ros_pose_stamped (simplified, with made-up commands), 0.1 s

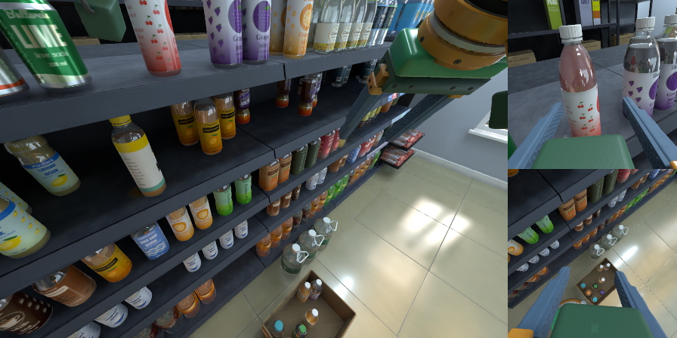R 408 -138 1356, 49 0 -87, 1 -100 0, 60. L 473 198 1540, 93 30 -19, 31 -95 0, 80. Camera 138 10 1490, 77 9 -64, 11 -99 0
right_pose: {position: {x: 0.4080, y: -0.1375, z: 1.3560}, orientation: {x: -0.967, y: -0.002, z: -0.253, w: 0.001}}
right_gripper: {position: 0.0595}
left_pose: {position: {x: 0.4725, y: 0.1981, z: 1.5401}, orientation: {x: -0.762, y: -0.121, z: -0.628, w: 0.097}}
left_gripper: {position: 0.0795}

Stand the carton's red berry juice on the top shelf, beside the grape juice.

right_pose: {position: {x: 0.4086, y: -0.1385, z: 1.3558}, orientation: {x: -0.967, y: -0.002, z: -0.253, w: 0.001}}
left_pose: {position: {x: 0.4668, y: 0.1812, z: 1.5404}, orientation: {x: -0.763, y: -0.121, z: -0.627, w: 0.097}}
left_gripper: {position: 0.0800}
